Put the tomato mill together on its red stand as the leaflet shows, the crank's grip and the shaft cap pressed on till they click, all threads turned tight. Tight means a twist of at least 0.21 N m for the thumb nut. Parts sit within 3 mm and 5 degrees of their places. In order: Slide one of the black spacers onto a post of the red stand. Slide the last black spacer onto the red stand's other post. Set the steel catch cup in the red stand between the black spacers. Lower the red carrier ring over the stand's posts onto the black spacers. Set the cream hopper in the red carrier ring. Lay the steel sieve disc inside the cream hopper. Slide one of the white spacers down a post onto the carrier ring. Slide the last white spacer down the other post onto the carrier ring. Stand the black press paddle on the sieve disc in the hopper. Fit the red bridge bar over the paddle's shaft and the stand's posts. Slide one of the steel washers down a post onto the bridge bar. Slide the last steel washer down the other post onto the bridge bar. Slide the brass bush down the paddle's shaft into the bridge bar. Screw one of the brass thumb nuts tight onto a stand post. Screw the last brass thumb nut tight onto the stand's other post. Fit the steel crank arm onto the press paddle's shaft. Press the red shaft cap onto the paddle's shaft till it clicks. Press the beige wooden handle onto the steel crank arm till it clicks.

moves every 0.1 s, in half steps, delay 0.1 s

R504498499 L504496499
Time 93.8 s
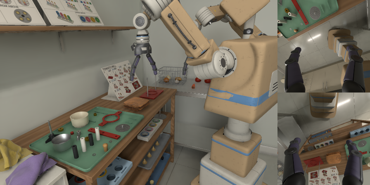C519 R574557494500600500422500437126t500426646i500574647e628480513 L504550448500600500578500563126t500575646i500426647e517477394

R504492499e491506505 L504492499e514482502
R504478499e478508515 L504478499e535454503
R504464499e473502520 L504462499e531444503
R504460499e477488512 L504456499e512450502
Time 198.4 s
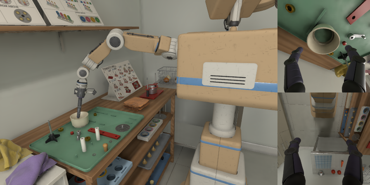C519 R632549506500600500412500547126t500426646i500574647e670471464 L405608481476597493528500404122t500569646i500431647e471509478

L502534498e493540497
L504522497e496530499
L504508497
hold
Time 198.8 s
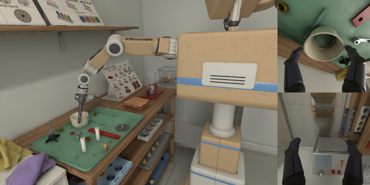C519 R631549506500600500412500547126t500426646i500574647e670471464 L405616481475597493529500404122t500569646i500431647e470516477

hold
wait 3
L501496496
hold
hold
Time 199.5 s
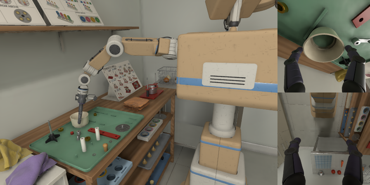C519 R631549506500600500412500547126t500426646i500574647e670472464 L405617481475596492529500404122t500569646i500431647e470516477

hold
Lt500495500i500504500
hold
Lt500495500i500504500
Li500503500
Lt500498500i500503500
Lt500498500i500503500
Lt500498500i500503500
Lt500497500i500503500
Lt500497500i500503500
Lt500497500i500503500
Lt500498500i500503500
Lt500498500i500499500
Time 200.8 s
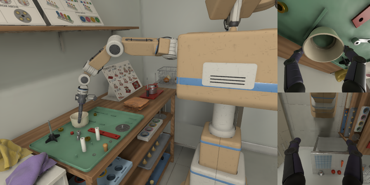C519 R631549506500600500412500547126t500426646i500574647e670472464 L405617481475596492529500404100t500558646i500442647e470516477

Li500504500
Lt500491501i500516501
Lt500485501i500527500
Lt500483501i500527500
Lt500481500i500528499
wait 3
L504494497
L504490497
L504480499e501494494
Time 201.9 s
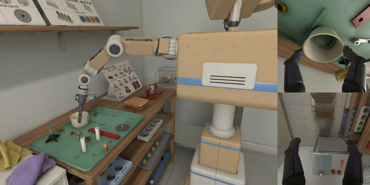C519 R631549506500600500412500547126t500426646i500574647e670472464 L405616481475596492529500404096t500556646i500444647e470516477

L505474505e501492494
L515468522e502480502
L526466540500502500500e504468514
L538462561500504500500
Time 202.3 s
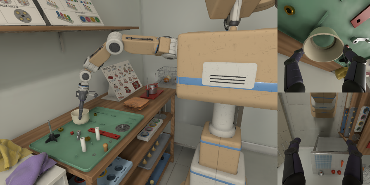C519 R631549506500600500412500547126t500426646i500574647e671471465 L406611484474596493529500404096t500556646i500444647e470513476

L547460572502508498500
L557458578502514498500
L563458581500518500500
L569458582500524500500
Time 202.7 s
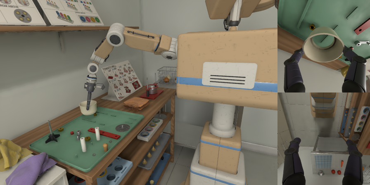C519 R631549506500600500412500547126t500426646i500574647e670471465 L416603500474596495522500402096t500556646i500444647e473503479

L573456580500530498500
L572458576502532498500
L574458576502532498500
L578458573502532498500
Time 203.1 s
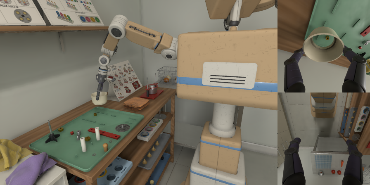C519 R632549506500600500412500547126t500426646i500574647e670471465 L432595517474596500501500400096t500556646i500444647e476493481

L580460571500532500500
L579460569500532500500
L581460568500532498500
L583460566500532498500
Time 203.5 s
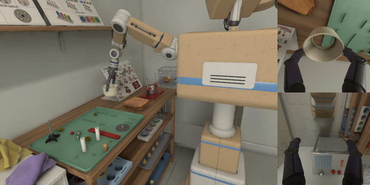C519 R632549506500600500412500547126t500426646i500574647e670471464 L449587533474596506477500403096t500556646i500444647e480487485

L585462564502532498500
L587462564502532498500
L588462561500532498500
L588464561500532500500
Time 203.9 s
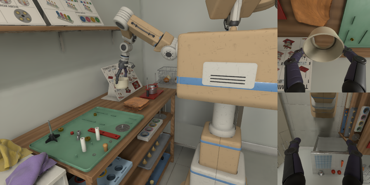C519 R632549506500600500412500547126t500426646i500574647e670471464 L467579547477597512455500410096t500556646i500444647e483483491

L590466561502532500500e521488545
L592466561502532498500e526488549
L594466558500532498500e528490550
L594470558500532498500e532490554
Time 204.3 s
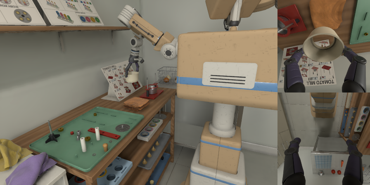C519 R632549506500600500412500547126t500426646i500574647e670471464 L486573560480597516436500423096t500556646i500444647e487480500

L596472558502534498500
L594476556502532498500
L596478560502532500500
L594486560500532500500
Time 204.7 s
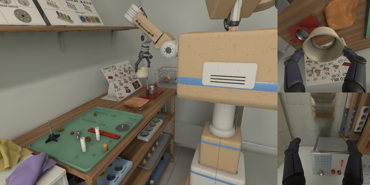C519 R632549506500600500412500547126t500426646i500574647e670471464 L506568573485597520420500440096t500556646i500444647e496478511

L595496562500532498500
L587514566502530498500e548520565
L573532568502526498500
L540556563502520498500
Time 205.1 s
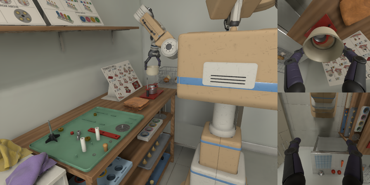C519 R632549506500600500412500547126t500426646i500574647e670471464 L525570587489597523409499459096t500556646i500444647e508478524

L511572557502518498500
L484574543504514499500
L472562529504510499500
L472546516504508499500
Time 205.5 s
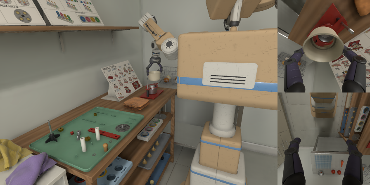C519 R631549506500600500412500547126t500426646i500574647e670471464 L527585598493597523404500471096t500556646i500444647e514487536

L477530510502506500500
L484516504
L492506501502502500500
hold
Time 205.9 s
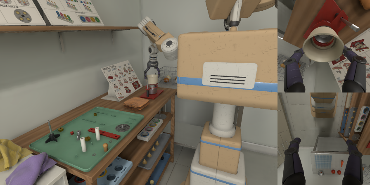C519 R632549506500600500412500547126t500426646i500574647e670471464 L523591601494597524403500474096t500556646i500444647e513492538

hold
hold
hold
hold
L499496496
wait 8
L500498498
L500500498
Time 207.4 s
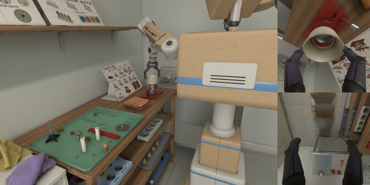C519 R632549506500600500412500547126t500426646i500574647e670471464 L523591601494597525403501475096t500556646i500444647e512493538

L500506498500500502500
L500510500
L500514502
L500516500
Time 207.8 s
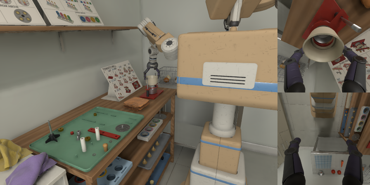C519 R632549506500600500412500547126t500426646i500574647e670471464 L523593602493597525403500474096t500556646i500444647e513494539

L500516498
L499516496
L501512496
L501510496
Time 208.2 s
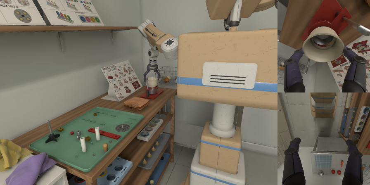C519 R632549506500600500412500547126t500426646i500574647e670471464 L522598602493597525403500474096t500556646i500444647e513496541

L502508498
L500508500
L500508500
hold
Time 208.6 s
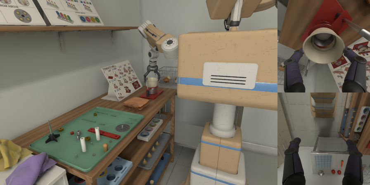C519 R632549506500600500412500547126t500426646i500574647e670471464 L523599601494597525403500475096t500557646i500444647e513498541

hold
L500504502
L500500502
L500496500
L500488500
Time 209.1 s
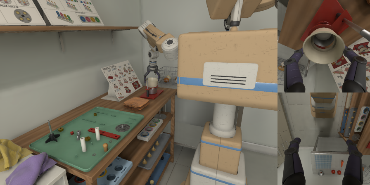C519 R632549506500600500412500547126t500426646i500574647e670471464 L523599601494597525403500475096t500557646i500445646e513498541

L500480500
L500474498
L501470494
L501470494
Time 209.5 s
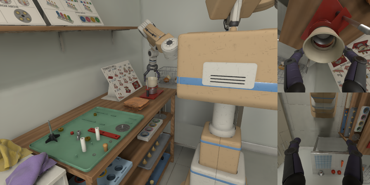C519 R631549507500600500412500547126t500426646i500574647e670471464 L522597602493597525403500475096t500557646i500444647e513496540

L501474496
L502480498
L501486496
L499490496
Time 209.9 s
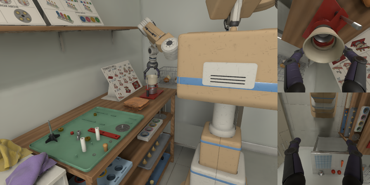C519 R632549506500600500412500547126t500426646i500574647e670471464 L523592602493597525403500475096t500557646i500444647e513493539

hold
hold
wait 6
L502498498
L502500498
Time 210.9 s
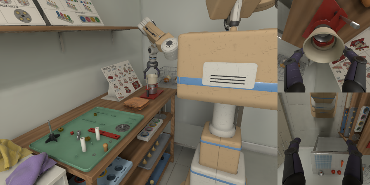C519 R632549506500600500412500547126t500426646i500574647e670471464 L522591602493597525403500475096t500557646i500444647e513493539

L501504496498500498500
L501508496494500499500
L500512498494500499500
L502512498496500499500
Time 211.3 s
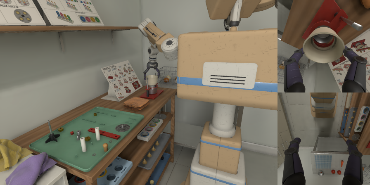C519 R632549506500600500412500547126t500426646i500574647e670471464 L523594602494597522403500475096t500557646i500444647e514494540

L501514496
L501516496
L499514496500500500500
L500510498
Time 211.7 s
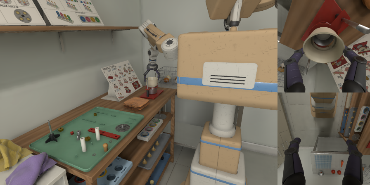C519 R632549506500600500412500547126t500426646i500574647e670471464 L523598602494598520403500475096t500557646i500444647e515497541

L502508498
L501506496
L501504496
L501502496
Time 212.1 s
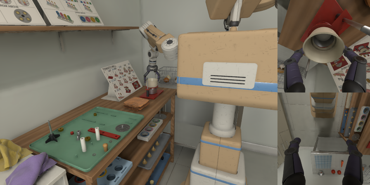C519 R632549506500600500412500547126t500426646i500574647e670471464 L523600602494598520403500475096t500557646i500444647e515498542

L501500496
hold
L499498496
hold
hold
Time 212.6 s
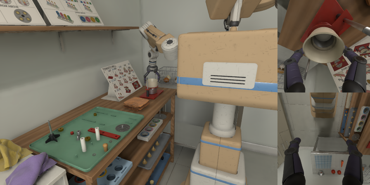C519 R632549506500600500412500547126t500426646i500574647e670471464 L523601602495598520403500475096t500557646i500444647e515499542

Lt500486501i500520501
Lt500495501i500507501
Lt500501500i500499500
Lt500503500i500497500
Lt500505500i500496500
Lt500509500i500492500
Lt500506500
Li500496500
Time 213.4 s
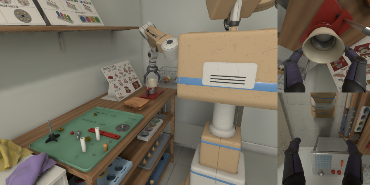C519 R632549506500600500412500547126t500426646i500574647e670471464 L522601602494598520403500475108t500563646i500438647e515499542

hold
hold
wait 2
L501486496
L501476496
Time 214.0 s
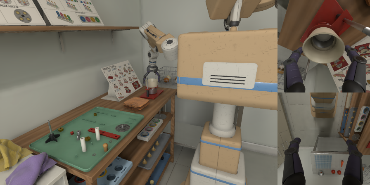C519 R632549506500600500412500547126t500426646i500574647e670471464 L523601602494598520403500475115t500566646i500434647e515499542

L501464496
L502458498
L500464498
L502474498
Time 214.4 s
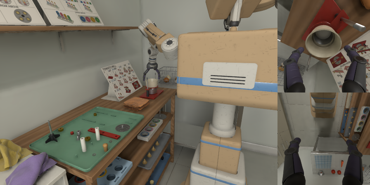C519 R632549506500600500412500547126t500426646i500574647e670471464 L523594602495598521403500475115t500566646i500434647e514496541

L502484498
hold
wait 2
L499494496t500487500i500512500
L499488496
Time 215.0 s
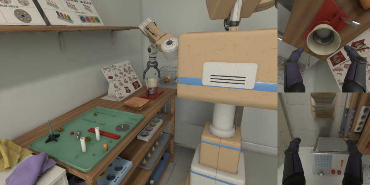C519 R632549506500600500412500547126t500426646i500574647e670471464 L523592602494598520403500475115t500566646i500434647e514494540

L499478494i500511500
L497466490t500495500i500511500
L489456479500502500500t500497500i500512500
L476450465500504500500t500496500i500512500
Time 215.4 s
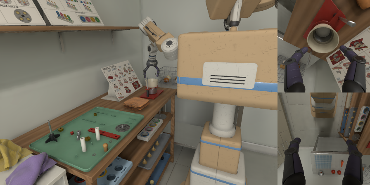C519 R632549506500600500412500547126t500426646i500574647e670471464 L522588602494598521403500475088t500553646i500448647e514492538

L461458443500512500500t500493500i500512500
L450474425500520500500t500492500i500512500e436478439
L444492411500530500500t500491500i500512500
L443506406498538502500t500492500i500512500
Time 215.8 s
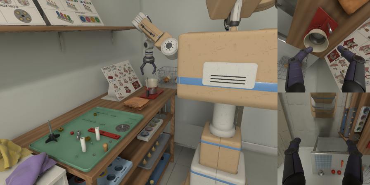C519 R632549506500600500412500547126t500426646i500574647e670471464 L514580591496598522401500483066t500546646i500463647e502486527

L447516403498544502500t500489500i500512500
L451520402498546500500t500488500i500505500e449498421
L455522402498546500500t500488500i500506500e466490424
L454524400500546500500t500488500i500504500e477488427
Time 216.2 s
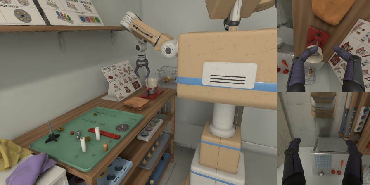C519 R631549506500600500412500547126t500426646i500574647e670471464 L503584572503597522401500514041t500533646i500476647e488486510

L456526399500546500500t500498499i500506498
L456526399498546500500t500494498i500514496
L458526397498546500500t500497499i500503499
L460528397500546500500t500491498i500509497
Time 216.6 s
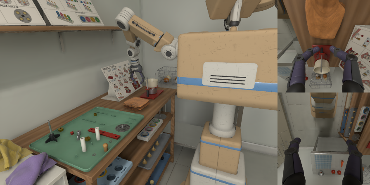C519 R632549506500600500412500547126t500426646i500574647e670471464 L494589552510597520411500545025t500524645i500483645e484483494

L463526401500546500500t500499501i500493502
L464526396500548500500
L468526398500546500500
L468526398500546500500i500497501
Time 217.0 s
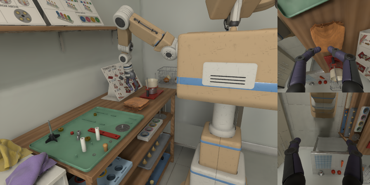C519 R632549506500600500412500547126t500426646i500574647e670471464 L486596531517597516431500573020t500520645i500483646e483482484

L468526398498546500500
L472526395498548500500
L473526393500548500500
L473524393500548500500
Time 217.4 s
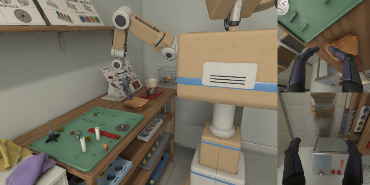C519 R632549506500600500412500547126t500426646i500574647e670471464 L479602509522597510459500591024t500520646i500480646e482483479

L476524394500544500500
L478524394498542500500
L481522400498534500500
L483522405500526500500
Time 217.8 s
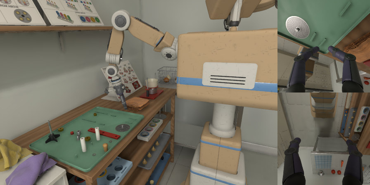C519 R632549506500600500412500547126t500426646i500574647e670471464 L474608487524597503490500600024t500520646i500480646e480486477

L487520415500518500500
L491516429498514500500
L494514446498512500500
L497512464500508500500
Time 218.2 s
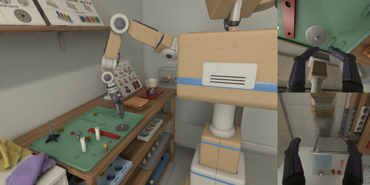C519 R632549506500600500412500547126t500426646i500574647e670471464 L470612470525597499505500600024t500520646i500480646e478491473

L499508480500504502500
L500502490498502502500
L501500496
L502498498
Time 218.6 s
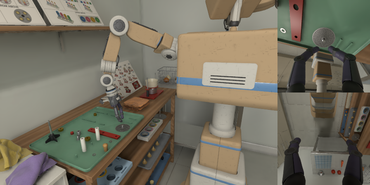C519 R631549506500600500412500547126t500426646i500574647e670471464 L470615465524597498509500600024t500520646i500480646e477493472

hold
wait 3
L502498500
hold
hold
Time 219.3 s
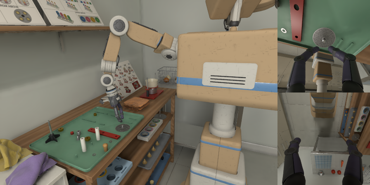C519 R631549506500600500412500547126t500426646i500574647e670471464 L470615465524597497509500600024t500520646i500480646e477493472

hold
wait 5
L502512500e494516487
L502528500502500500500e492530471
L502540500e490542459
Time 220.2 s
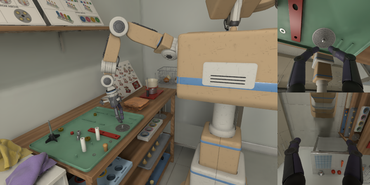C519 R632549506500600500412500547126t500426646i500574647e670471464 L470617465524597498509500600024t500520646i500480646e476494471

L502542498e491548455
L502536500e494542460
L502522500e496530476
L500510498e498516490
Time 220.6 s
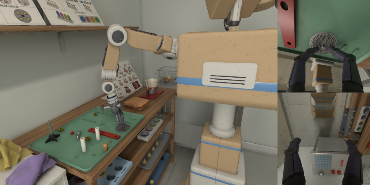C519 R631549506500600500412500547126t500426646i500574647e670471465 L470625465524597499509499600024t500520646i500480646e475503462

hold
L502500500
hold
Lt500496501i500504501
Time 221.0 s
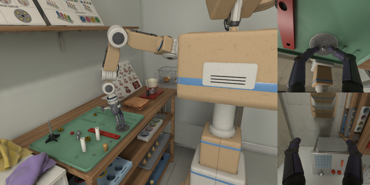C519 R632549506500600500412500547126t500426646i500574647e670472464 L470626465524597498509500600024t500520646i500480646e475504460

hold
Lt500495500i500505500
Lt500494500i500506500
Lt500494500i500506500
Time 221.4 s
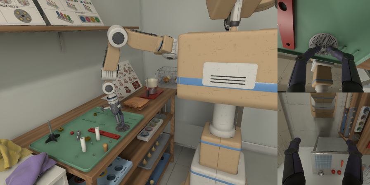C519 R632549506500600500412500547126t500426646i500574647e670472464 L470626465524597498509499600017t500517646i500484647e475504460

Lt500495500i500505500
Lt500494500i500500499
Lt500498499i500503499
Lt500494497i500510496
Lt500491495i500518492
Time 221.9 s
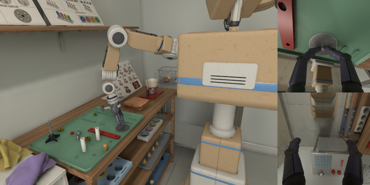C519 R632549506500600500412500547126t500426646i500574647e670472464 L470626465524597498509499600009t500512646i500486647e475504460

Lt500487494i500521490
Li500520491
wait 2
L502498498
L502494498
L502482498
L502470502t500492497i500513495
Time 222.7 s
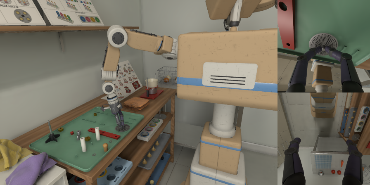C519 R631549506500600500412500547126t500426646i500574647e670472464 L470625465524597498509500600006t500511645i500488646e475504460

L504458514t500495498i500508497
L507448529t500494498i500510497
L508442549t500493497i500512495
L511440569500496500500t500491496i500514494
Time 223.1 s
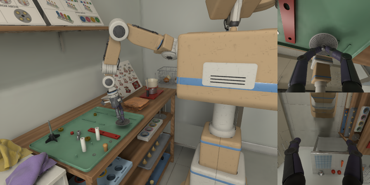C519 R632549506500600500412500547126t500426646i500574647e670471464 L471617469524597498509500600007t500512646i500488646e477497462

L515440583500494498500t500490495i500516493
L518442588502492498500t500488495i500517492e515458546
L520444592502492500500i500519491
L523448596502490500500t500488495
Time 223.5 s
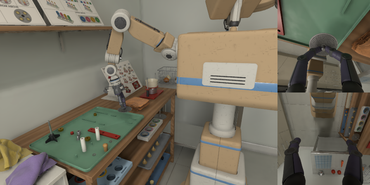C519 R631549506500600500412500547126t500426646i500574647e670471464 L474604487524597499505500600006t500511645i500488646e481487470

L525452595502490498500
L525450597502488498500
L527452597500488500500
L527456597500490500500e500498526
